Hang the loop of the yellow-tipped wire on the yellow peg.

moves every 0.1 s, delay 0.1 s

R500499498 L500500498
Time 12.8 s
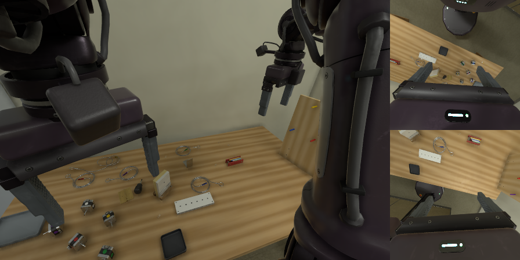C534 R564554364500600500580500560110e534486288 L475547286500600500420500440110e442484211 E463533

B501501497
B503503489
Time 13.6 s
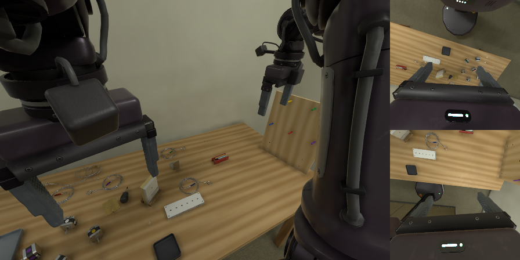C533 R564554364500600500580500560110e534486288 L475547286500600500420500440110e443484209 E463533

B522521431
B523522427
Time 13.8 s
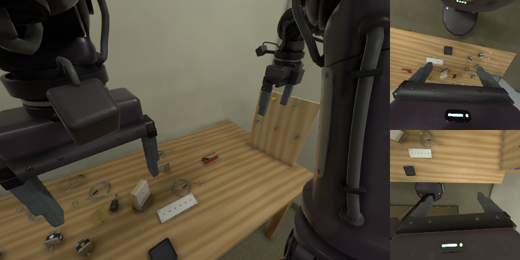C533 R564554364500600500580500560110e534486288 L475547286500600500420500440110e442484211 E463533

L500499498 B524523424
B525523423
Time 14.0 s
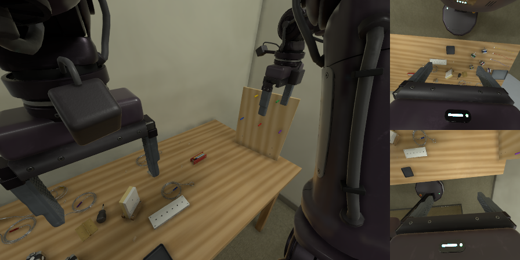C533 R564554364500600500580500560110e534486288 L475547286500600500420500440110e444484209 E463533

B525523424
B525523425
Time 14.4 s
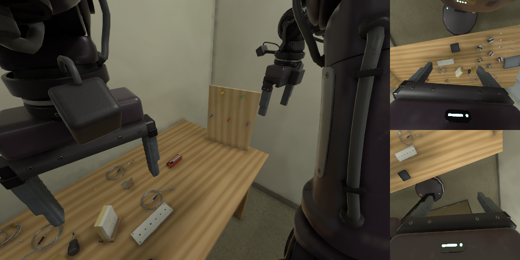C533 R564554364500600500580500560110e534486288 L475547286500600500420500440110e445484209 E463533

B520519438
B517517445
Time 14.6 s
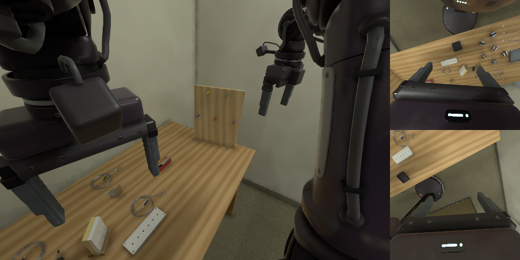C534 R564554364500600500580500560110e535486288 L475547286500600500420500440110e445484209 E463533

B514514453
B512512462
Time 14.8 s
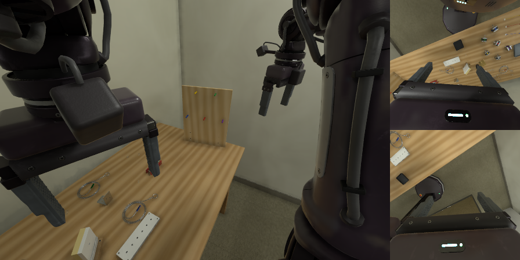C534 R564554364500600500580500560110e535486288 L475547286500600500420500440110e444484209 E463533

B509509471
B506506481
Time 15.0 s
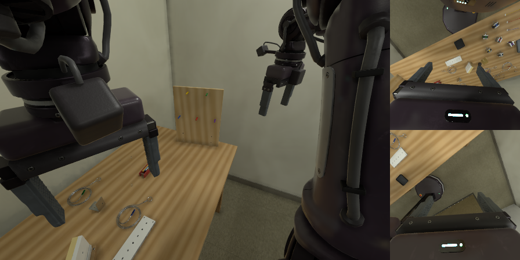C534 R564554364500600500580500560110e534486288 L475547286500600500420500440110e443484211 E463533

B503503492
hold
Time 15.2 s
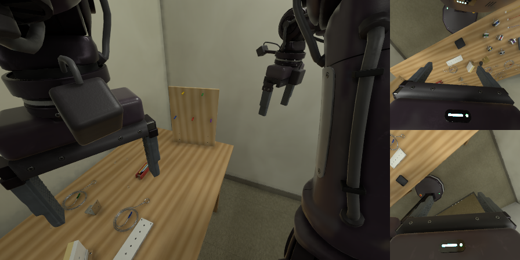C534 R564554364500600500580500560110e535486288 L475547286500600500420500440110e443484210 E463533

hold
hold
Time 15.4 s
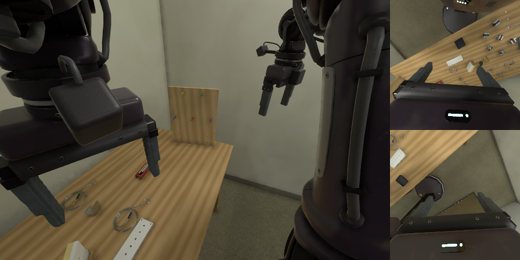C534 R564554364500600500580500560110e534486288 L475547286500600500420500440110e443484211 E463533

hold
hold
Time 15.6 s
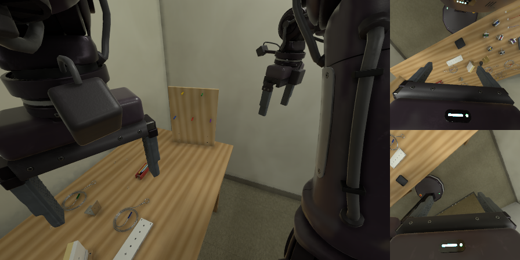C533 R564554364500600500580500560110e534486288 L475547286500600500420500440110e442484211 E463533

E505500
E523501
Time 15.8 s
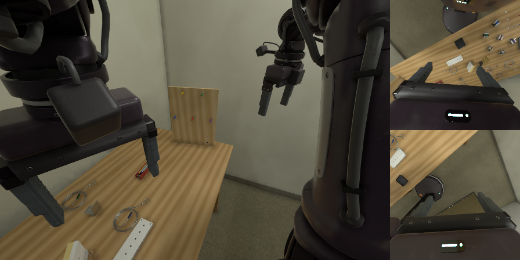C534 R564554364500600500580500560110e534486288 L475547286500600500420500440110e442484211 E463533

E551503
E584505
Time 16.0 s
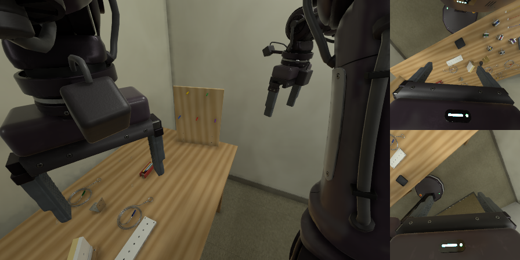C534 R571554361500600500583500555110e537486286 L478547287500600500417500445110e441484214 E466533

E613507
E633509
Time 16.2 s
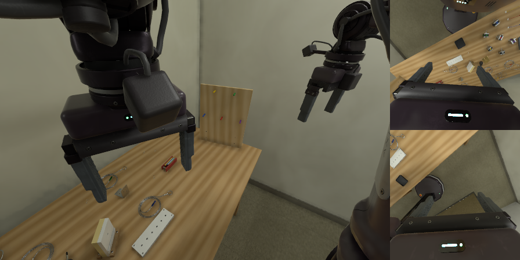C534 R595554345500600500592500538110e548485278 L490547291500600500408500462110e440483226 E477534

E641509
E637509
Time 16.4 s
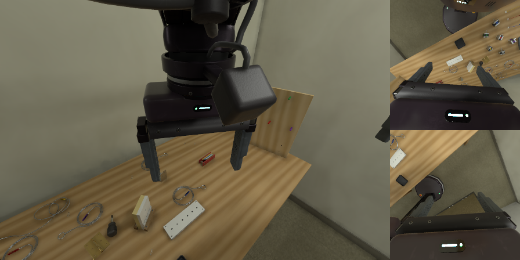C535 R626553312500600500600500509110e560485263 L509546292500600500400500491110e442483245 E495535

E621507
E595506
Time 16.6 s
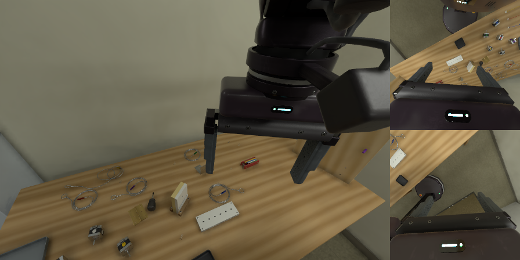C537 R645553272500600500598500479110e568485244 L528546288500600500402500521110e450482263 E512536

E561504
hold
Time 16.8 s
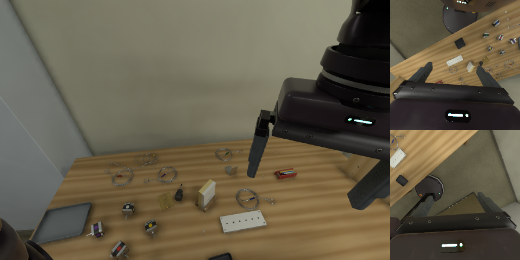C537 R651553242500600500591500459110e570484231 L539546281500600500409500541110e458482273 E524537

hold
hold
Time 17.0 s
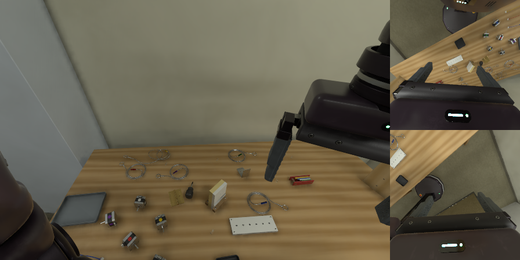C537 R652552232500600500588500453110e570484226 L542546279500600500411500547110e461482276 E528537

hold
hold
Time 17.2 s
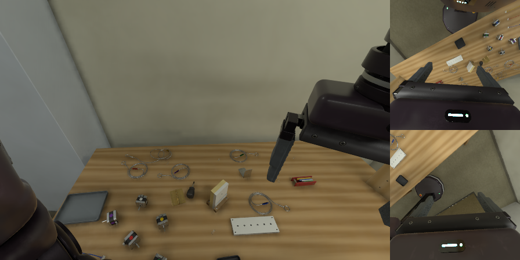C537 R652552231500600500588500453110e570484226 L543546279500600500412500547110e461482276 E528537

hold
L491505506500493500500
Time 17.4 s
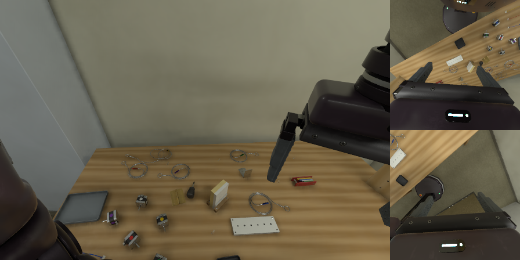C537 R652552231500600500588500453110e570484226 L543546279500600500412500547110e461482276 E528537

L484511514500484500500
L476517522499477500500
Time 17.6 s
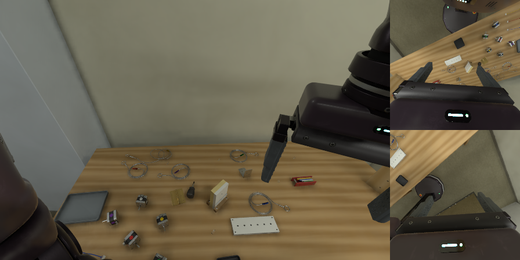C537 R652553231500600500588500453110e570484226 L542547280500600500410500543110e460482278 E528537

L471521527499472501500
L470522529499470501500
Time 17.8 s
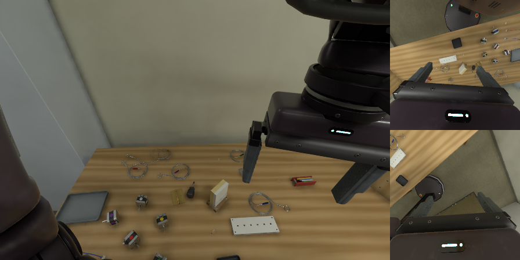C537 R652553232500600500588500453110e570484226 L535552286499600499402500521110e456484284 E528537

L470522528499469500500
L470522527499469500500
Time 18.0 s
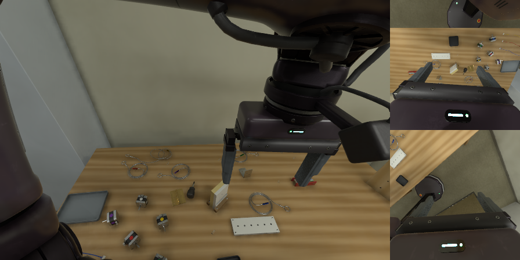C538 R652552231500600500588500453110e570484226 L529557293499600498400499498110e452487291 E528537

L471522528499470501500
L471522528499470501500
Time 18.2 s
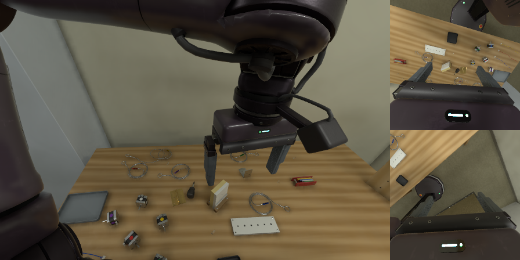C538 R652552231500600500588500453110e570484226 L524561298500600497402499479110e446491297 E528537

L471522528499470500500
L470522528499469500500e474515510
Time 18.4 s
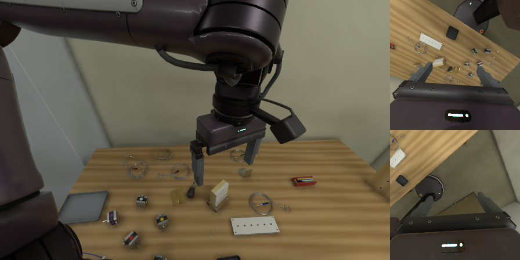C538 R652552231500600500588500453110e570484226 L518566304500600496410498457110e441494302 E528537

L470522528499469500500e474512503
L471521528499470499500e475515505
